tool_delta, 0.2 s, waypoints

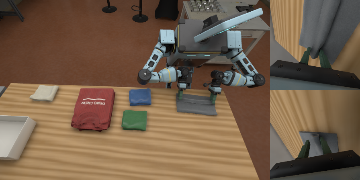R 356 945 621, -3 80 -60, 11 60 79, 35. L 605 946 582, -4 78 -62, 11 62 78, 31. Base. Camera 981, -1 81 59, 100 1 0

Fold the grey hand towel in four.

R499478501500500500530 L500477500499500500535 B500500500
